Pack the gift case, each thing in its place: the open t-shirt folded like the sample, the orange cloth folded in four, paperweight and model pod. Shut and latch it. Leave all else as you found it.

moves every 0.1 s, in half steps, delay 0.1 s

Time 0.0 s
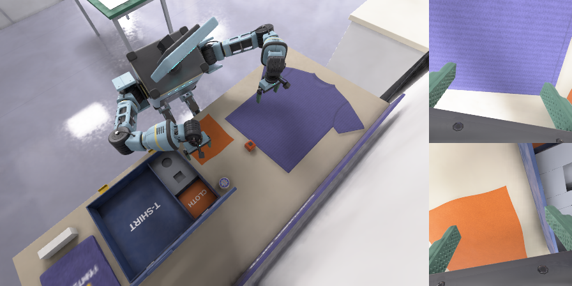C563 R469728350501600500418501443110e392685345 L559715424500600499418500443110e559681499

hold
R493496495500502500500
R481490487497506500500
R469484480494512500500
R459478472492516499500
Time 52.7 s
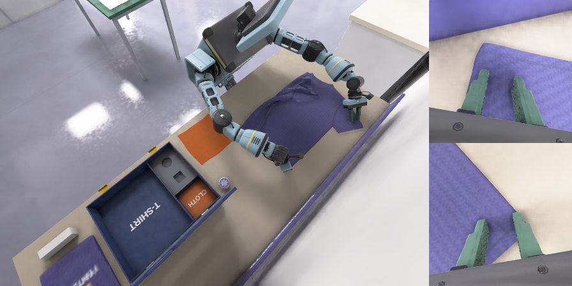C563 R586760343542591508519500402024e498708381 L694759409514569429402500480026e638716508

R498504501500500500497 L497506500501500502496
R500504503
R500506503500500500496 L497506500503500500495
R500506503 L494506500
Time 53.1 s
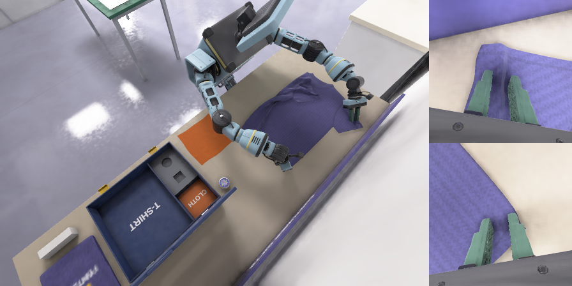C563 R586760343542590508520499402017e498708380 L693759409514569429402500480017e638716509

R498504504501500502495 L494506500501500502495
hold
R500506503500500500494 L497506500500500500494
R498506504500500500494 L494506500502500499494
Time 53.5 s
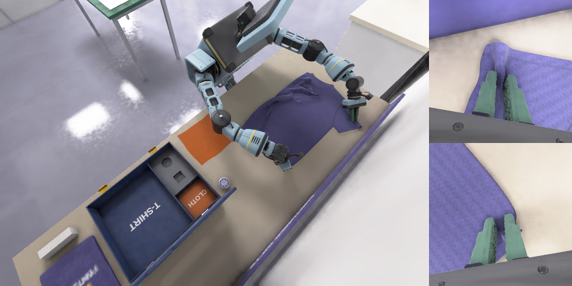C563 R586760344542590508519500402005e497708380 L693759409514569429402500480006e638716509

R497506505500500500495 L494506500
hold
L497506500
R500506500
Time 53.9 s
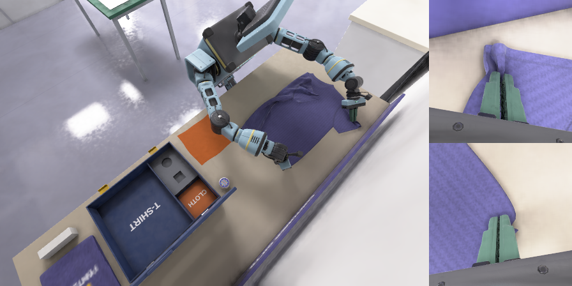C563 R585760345543590508519499402001e496708380 L692759409515569429402500480004e639716510

hold
R500506500500500503500
hold
R498504501 L498504501501502502500
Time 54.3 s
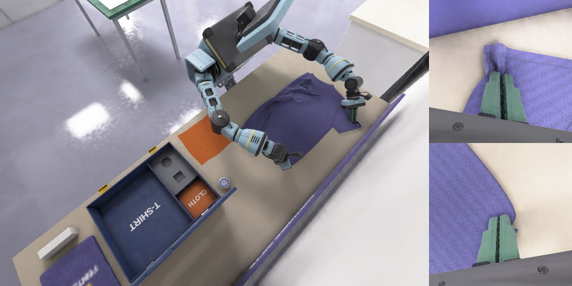C563 R585760345542590508519499402001e496708380 L692759409515569429402501480004e639716510

R494498505501496502500 L492494507501508502500e505490509
R489490509501490502500 L486484515504512502500
R488482511498488501500 L483474520504514502500
R489480512498488501500 L482472521503516500500
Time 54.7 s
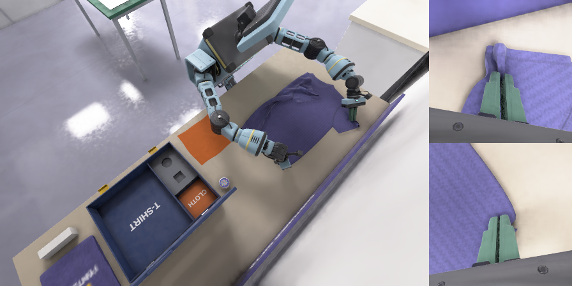C563 R584759346541591510524500403001e494707379 L690757411510570430401500486004e641713514

R489480512500488503500 L483474520503516500500
R491482511501488502500 L485478516503514500500
R492490507 L489486509503510500500
R496498501500498500500
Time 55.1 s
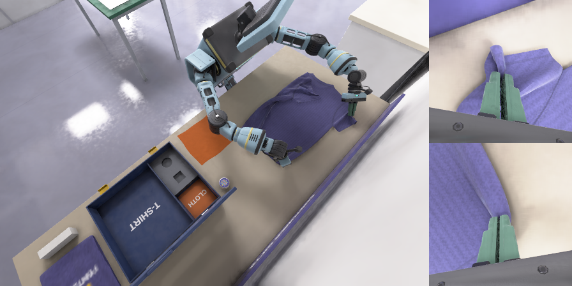C563 R582755349539591513532500405001e493705379 L686752415502572430400500497004e642711518

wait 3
L500500500
hold
hold
R498498501500498500500 L497494505500504500500
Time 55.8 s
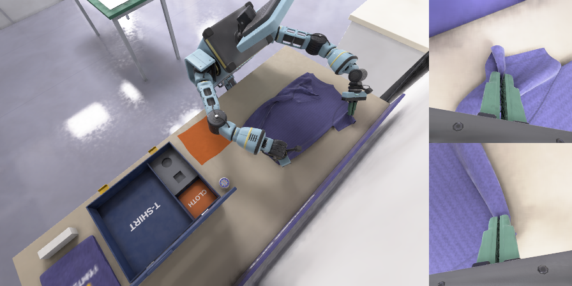C563 R581755349539591513532500405001e492705379 L686752415501572431400500498004e642711517

R497494503500494500500 L492486509503510500500
R495490504498492501500 L489478512506514500500
R495490504500492503500 L486474515506516500500
R494488505500490503500 L483470520506520500500
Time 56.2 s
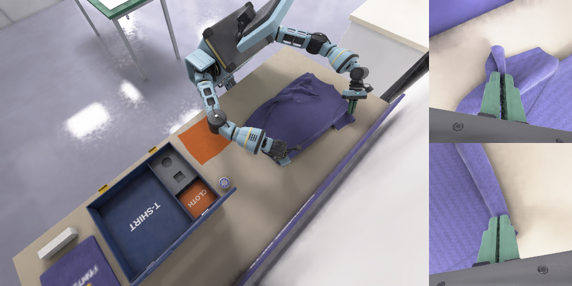C563 R581753349538592514536500407001e493705379 L684748417496574433400500506004e643709518

R494486508498488501500 L481468524507522499500
R491486508498488501500 L480468526509524498500
R491486508501486502500 L476466527509526498500
R491486508501486502500 L477468528509526498500
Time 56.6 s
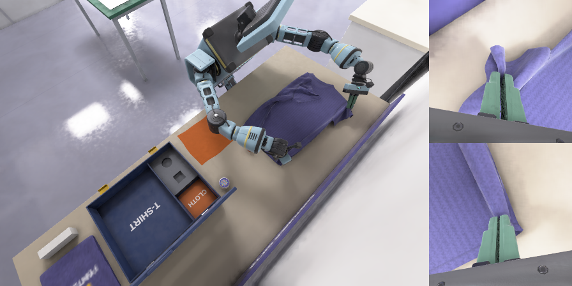C563 R579751351535592517544500410001e492703379 L680741422486577438403501523004e643705519

R492488509498486501500 L477470528509526498500
R491490508498486501500 L478472527510526496500
R491492508500486503500 L477476528510528496500e499474496
R491492508500486503500 L477476528510526496500
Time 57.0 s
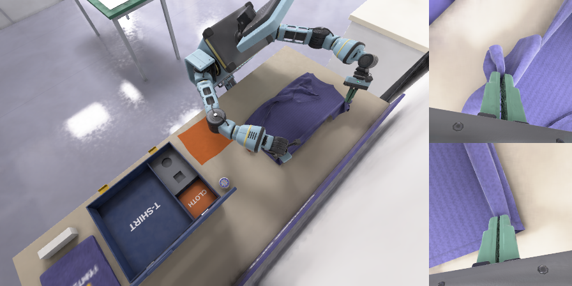C563 R577748353532593520554500416001e492702379 L674735428476582448409501542004e643700519

R492492509498486501500e497488500 L478478527510524496500
R491494508498488501500 L478478527509526495500
R491496508498488501500 L477478528509526495500
R491496508498486501500 L477482528510524494500
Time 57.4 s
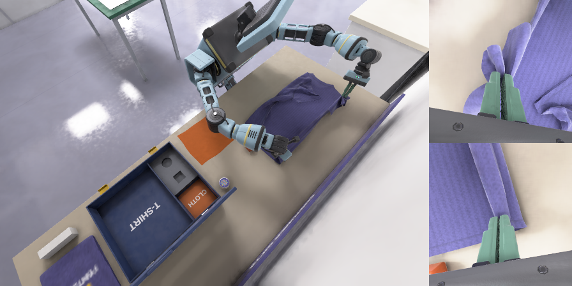C563 R575747354529593522562500421001e491701379 L669730434470586459419500559004e643696520

R491496508497486503500 L477486528509524492500
R491498508498488504500 L477488528508524493500
R491500508500488503500 L478492527508524493500
R491500508498486501500 L478500527508524493500
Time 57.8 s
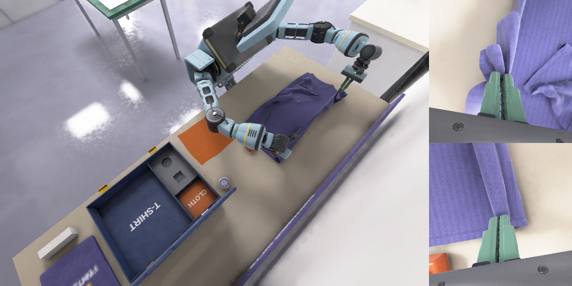C563 R573746356525594524569500428001e491700379 L664727440468590470431500573004e644694522

R489502509498486501500 L477508525508524493500
R491502508498488501500 L477516525506526492500
R491504508498488501500 L478524527506526492500
R489504509498488501500 L478528527505524493500e506504524
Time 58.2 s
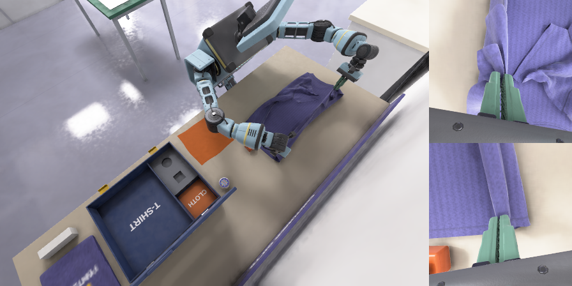C563 R571746358521594525577499436001e490701378 L659730447470593481448500585004e645696526

R489506509497486503500 L479532524505524493500
R491506508497486503500 L479532524503524492500
R492508509498488501500 L477534525503522492500
R491510508498488501500 L478530527503522492500
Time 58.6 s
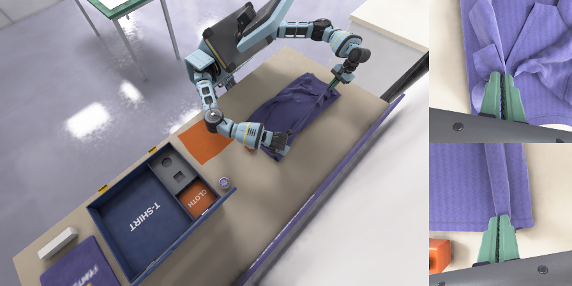C563 R569748360518595525582499443001e489701378 L654737452473596489464500593004e646697531

R491510508498488501500 L477528525503522495500
R489510509498488501500 L477530525503522495500
R489512509497488503500 L477532525502522493500
R489514509497488503500 L478532527502522493500
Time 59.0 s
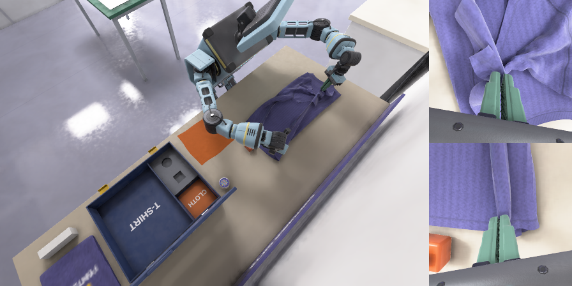C563 R567750362515596525587499451001e488702378 L649744457477597495480500598004e647700536

R491514508498486501500 L478532527500520494500e503504524
R491514508498488501500 L478532527500518494500
R491516508498490501500 L479528524500518494500
R492514507498490501500 L482526521502516496500
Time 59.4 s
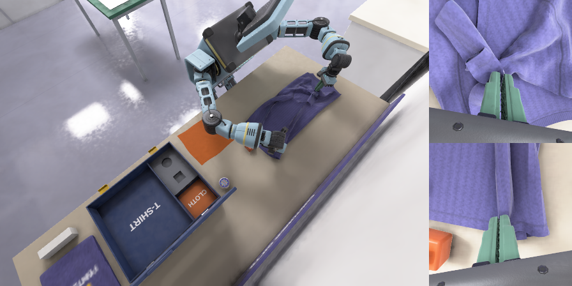C563 R565753364512596525591500458001e486704377 L645750462481598498493501600004e647702541

R494512505498492501500 L486522518500514497500
R494510505498494501500 L489520515502510499500
R495508504498494501500 L491516511502508499500
L494508505
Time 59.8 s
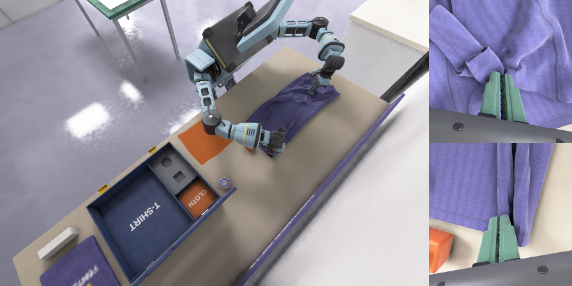C563 R564756365510596524593500463001e486704377 L642755466482598500502500600004e647703543

hold
hold
R491502505e490494498 L497500505
R483506515e476494497 L491502511
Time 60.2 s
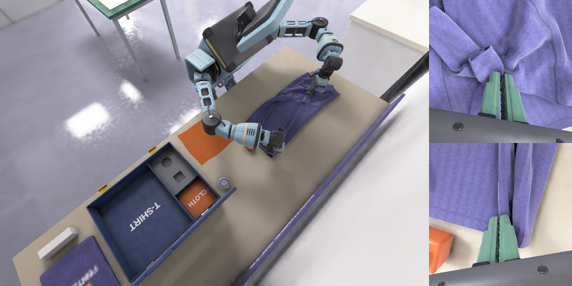C563 R564756366509597524593500464001e485704377 L641755466483598501503500600004e647704544

R479506518 L488502513
R479506516500500500513 L491502514500500500510
R484504512 L494502511
R489502509500500500514 L494500508500500500510
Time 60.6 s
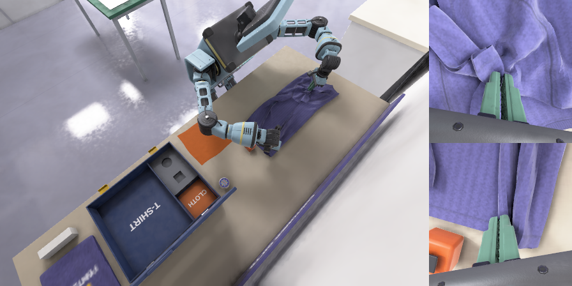C563 R559758369509597524593500464013e479704377 L639756469483599500503500600014e648704547

R491502508 L492500507
R491500508500500500506 L489500509500500500506
R491498511 L488498513
R491498514500500500504 L485498516500500500504
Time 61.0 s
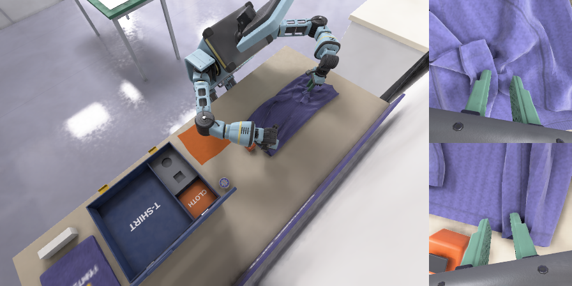C563 R557758371509597524593500464026e477704376 L637756472483599500503500600026e647704549

R489496518 L482496519
R489490518500502500504 L480492523500498500504
R490476519500516500500 L479484524501484502500
R493460519500530500504 L477472523501470502504
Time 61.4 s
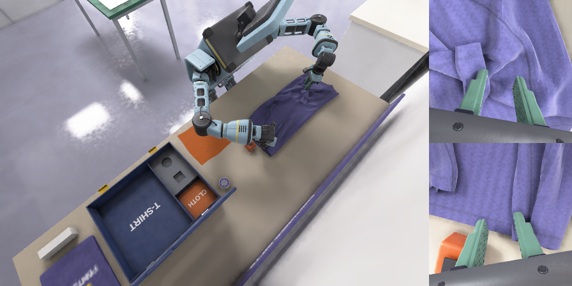C563 R555755375510597523591500460034e473703376 L632754476483599500498500600034e647704554

R498446515500536500500 L476456515500464500500e497478521
R499436511500536500500e483468502 L475444508500464500500e498472515
R501432510500536500500e486462502 L474438501500464500500e497472505
R501436507502534499500 L478440496500466500500
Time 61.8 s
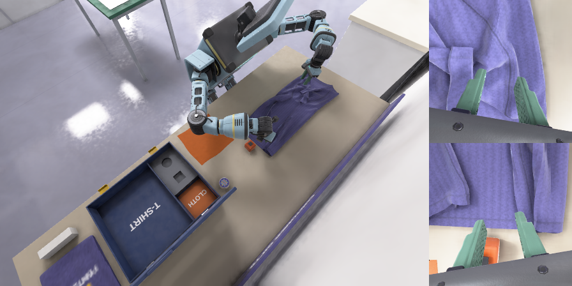C563 R554742378517597519577499436038e469697377 L627743478484599495471500596038e647698557

R501462504502522499500 L486464496500480500500
R501488502500506500503 L496490498501494502503
R500500500
hold
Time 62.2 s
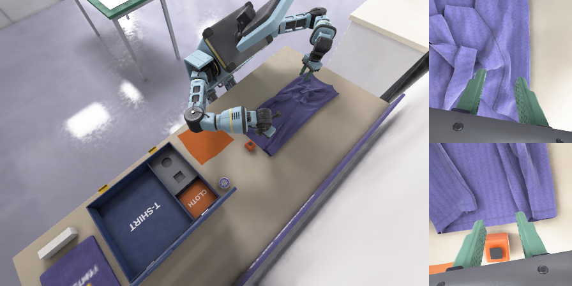C563 R554737379519597518571499429041e468695377 L625738478484599494462500593041e646697557

hold
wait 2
B499500499
B499498492
B498494478
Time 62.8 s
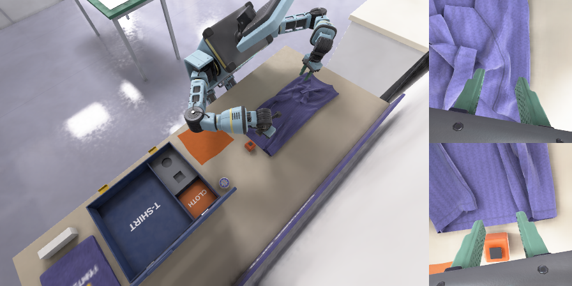C563 R553737378519597518570499429041e466695377 L625738477484598494463500593041e646697555

B496489462
B493486448
B492483438
B491482432
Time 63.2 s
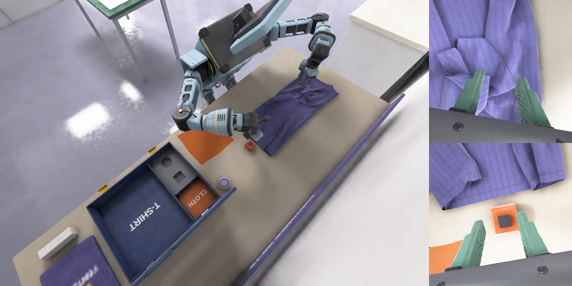C563 R530737372521597515561500421041e440695382 L614738461483598496475500597041e644697532

B491482431
B492482433
B493484441
B494487450
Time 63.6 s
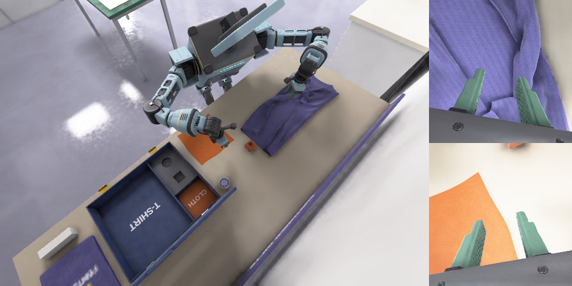C563 R491737367524597511544499410041e406695395 L591738437483598500495500600041e636697501

B496490463
B498494479
hold
hold
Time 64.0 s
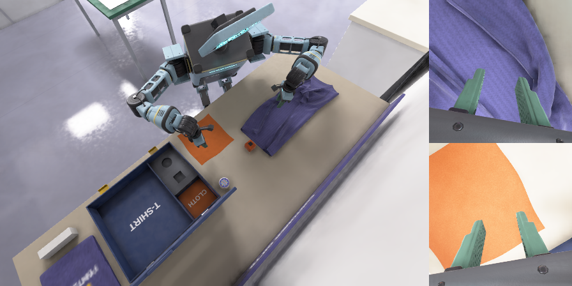C563 R473737367525597508535499406041e394695402 L579738428483599501505499600041e632697490

hold
hold
hold
hold
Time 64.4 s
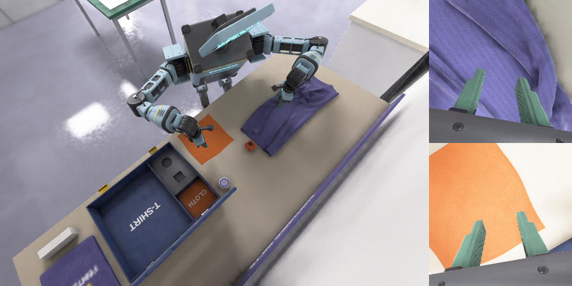C563 R474737368524597509535499406041e395695402 L580738428483598501504500600041e632697491

hold
R505500503500502500500 L499500496500494500500
R510500505501506502500 L498500491502488499500
R515500508500508503500 L497500487502484499500
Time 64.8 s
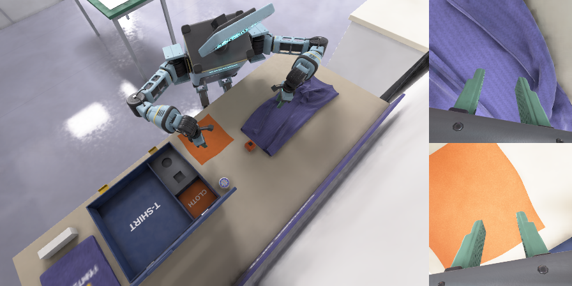C563 R474737368524597508534500406041e395695401 L580738427483598501502500600041e632697490

R518500511500510503500 L497500484500480497500
R522500513501512504500 L496500480500474497500
R525500513501514504500 L493500477502470496500
R529500515501516504500 L493502474502468496500
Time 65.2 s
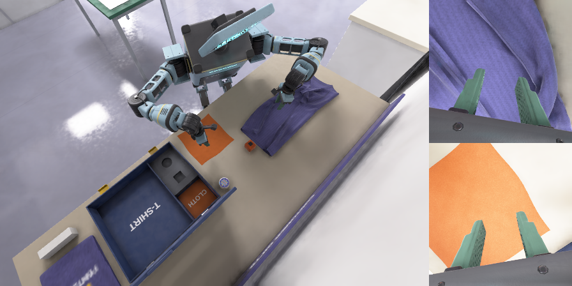C563 R479737370522597507526501403041e398694400 L579738424485599499484499599041e630696486

R530500516501518504500 L493500471502464496503
R533500519502518506500 L494500468503462497500
R533502519502518506503 L494502468503462497500e488488474
R533502516501518504500 L494502468502464496500
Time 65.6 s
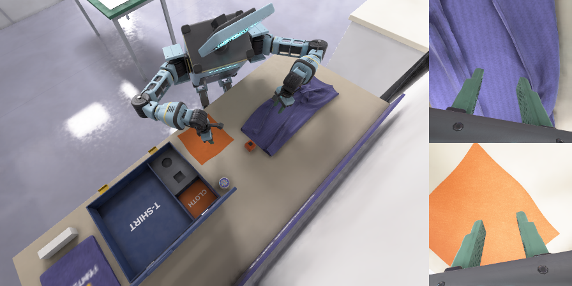C563 R486737375518598506511504401044e404693398 L577738416488599497455497589044e628694481

R533500516501518504500 L494500468500464494500
R531502518501518504500 L494502468502462496500
R533502519501518504500e529488493 L494500468502462496500
R533502519502518506500e532486494 L494500466502462496500
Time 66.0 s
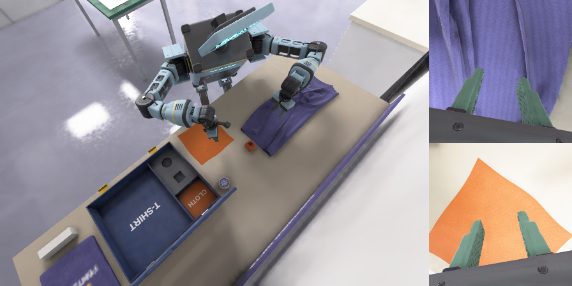C563 R492737378516599504499504400044e410691396 L576738410492600496434498575044e624693474

R534500518502518506503e536488492 L494500466502462496503e478490469
R533500516502518506500e534490494 L494502466502462496500e478490469
R533502516501518504500 L494502466502462496500e479488473
R533504519501518504500 L492502467502464496500
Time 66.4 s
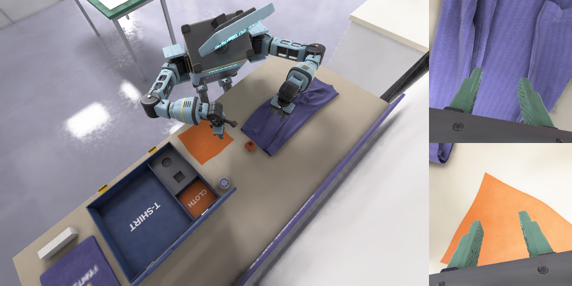C563 R500738382512599504485506401047e418688395 L574739403496600496415499553047e620691467

R533500519501518504500 L494500466502464496500
R534500518502518506500 L494500466502462496500
R534502518502518506500 L494502466502462496503
R534502518501518504500 L494502463502462496500
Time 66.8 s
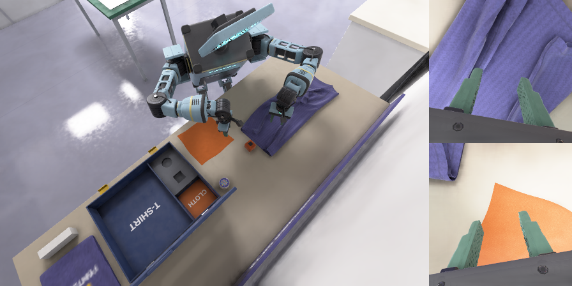C563 R507738386509600504471506405047e427687394 L573739395500600497404501527047e614690461

R531502518501518504503e538486501 L494504463502462496500
R531502518501518504500 L492502464502462496500
R533504519501518504500 L492502464502464496500
R534504518502518506500 L492504464502464496500
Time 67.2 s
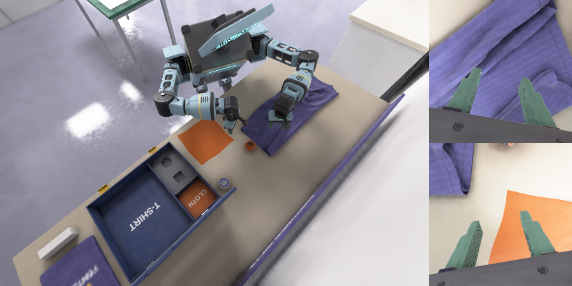C563 R514739390505600504458506410050e435685394 L572739387504600500400504498050e607690454

R534504518502518506500 L494506463500462497500e465496472
R536508519501518502500 L493510461500462497500e461496471
R536512519500518500500 L493514461500462497500
R534520518500518500500 L491522460500462500500
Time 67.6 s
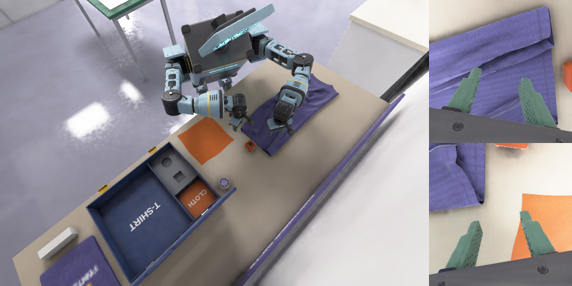C563 R522740395503600505445506417050e444685395 L570741379506600502405506470050e598690447

R533526516502518499500 L493526458500464500500
R532528515502518499500 L494526463499466498500
R528526513502516499500 L492524467499470498503
R525524513500512497500 L493522471499474498500
